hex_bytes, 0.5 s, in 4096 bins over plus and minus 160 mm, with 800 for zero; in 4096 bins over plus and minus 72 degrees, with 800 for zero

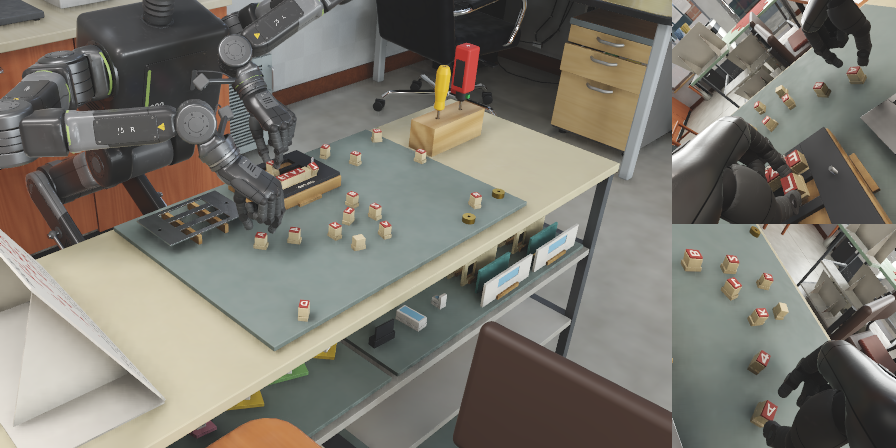R -102 733 1188, 1 100 0, 98 -1 -19, 15, tips 15 26 124, 15 68 125, 7 44 74, -10 40 66, -22 39 59. L -96 710 1395, 10 99 -10, -69 15 71, 6, tips 15 -32 123, 15 -61 125, 6 -45 64, -10 -42 56, -22 -41 51. Base. Camera 793, 2 52 85, 100 -4 0

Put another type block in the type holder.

800800800800800800D908008008008008008008008008008008008008008008008347FE83A80C7FE7E4FFF800800800800800800800800800800800800800800800800800800
